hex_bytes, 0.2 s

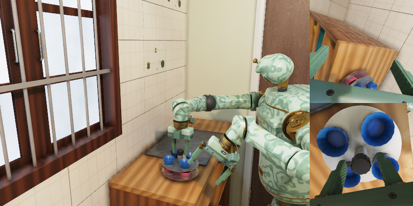R 113 496 1101, 0 100 0, 86 0 -50, 52. L 172 445 820, -54 82 15, -79 -57 22, 110. Base. Camera 609, 0 23 97, 100 1 0

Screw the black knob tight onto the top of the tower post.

85680C6D68127C4817860800800800800800800000800800800
